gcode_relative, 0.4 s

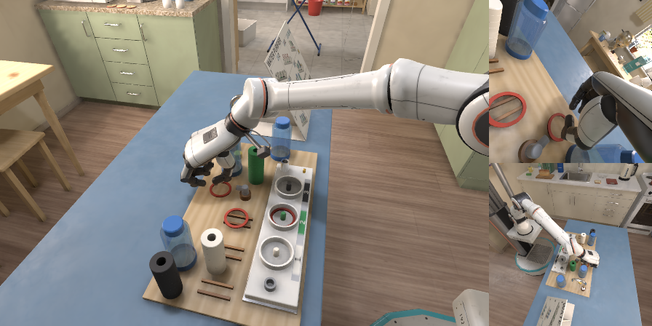R 803 -216 34, 8 -11 -99, 90 44 2, 3, tips 24 49 155, 26 85 157, 8 61 105, -14 57 94, -31 55 85. Base. Camera 543 294 606, 22 -72 -66, -96 -28 -2

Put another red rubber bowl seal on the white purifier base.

G91 G1 X-1.0 Y-0.2 Z-1.6 A0.0 B0.0 C0.0 S3.4
